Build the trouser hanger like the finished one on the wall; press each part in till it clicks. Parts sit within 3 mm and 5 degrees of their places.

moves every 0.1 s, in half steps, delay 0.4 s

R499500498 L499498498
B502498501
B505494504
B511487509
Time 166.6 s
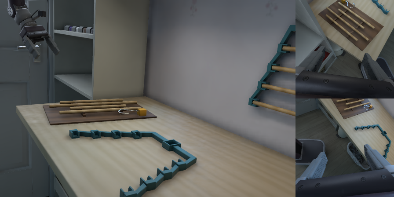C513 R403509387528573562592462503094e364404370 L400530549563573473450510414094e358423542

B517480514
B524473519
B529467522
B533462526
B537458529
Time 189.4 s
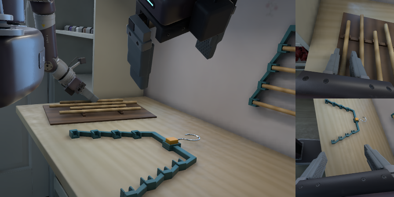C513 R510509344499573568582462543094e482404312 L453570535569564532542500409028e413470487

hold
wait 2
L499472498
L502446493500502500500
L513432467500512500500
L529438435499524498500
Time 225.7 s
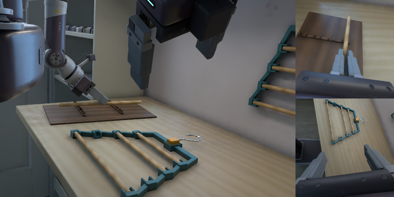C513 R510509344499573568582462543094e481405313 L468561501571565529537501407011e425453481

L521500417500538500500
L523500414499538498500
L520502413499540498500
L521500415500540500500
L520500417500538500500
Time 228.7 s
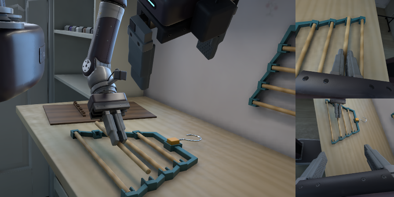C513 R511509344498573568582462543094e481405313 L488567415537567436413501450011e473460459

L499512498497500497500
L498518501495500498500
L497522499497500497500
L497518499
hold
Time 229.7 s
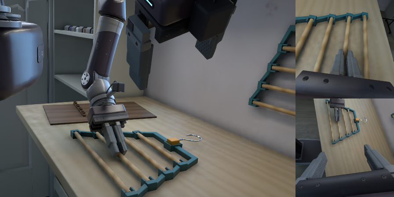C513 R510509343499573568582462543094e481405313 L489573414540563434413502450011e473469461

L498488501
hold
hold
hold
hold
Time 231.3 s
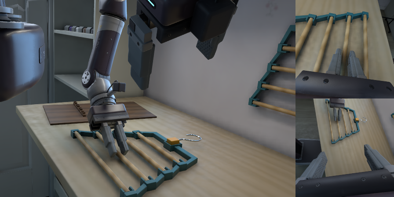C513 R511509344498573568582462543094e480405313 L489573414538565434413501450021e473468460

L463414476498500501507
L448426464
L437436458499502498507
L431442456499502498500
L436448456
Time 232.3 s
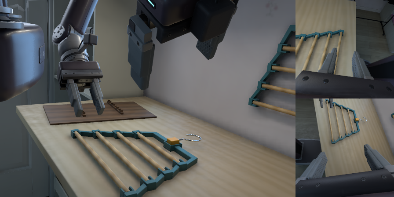C513 R510509344498573568582462543094e481405313 L470543402539565435413502450040e462441457

hold
L496500500
L496500501
hold
L498500501
hold
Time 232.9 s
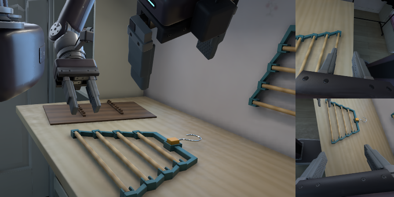C513 R511509344498573568582462543094e481405313 L470543402539565434413501450040e462441458

hold
hold
hold
hold
hold
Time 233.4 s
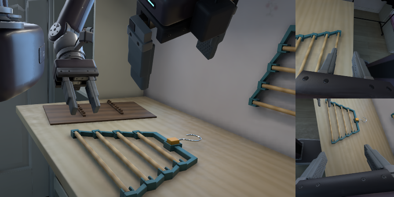C513 R511509344498573568582462543094e481405313 L470543402538565434413501450040e462441458

hold
hold
hold
hold
hold
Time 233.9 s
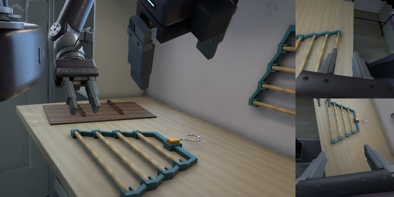C513 R511509344498573568582462543094e481405313 L470543402538565434413501450040e462441458

hold
hold
hold
hold
hold
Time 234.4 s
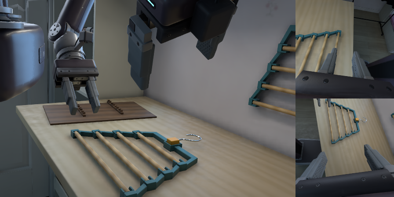C513 R511509344498573568582462543094e481405313 L470543402538565434413501450040e462441458

done
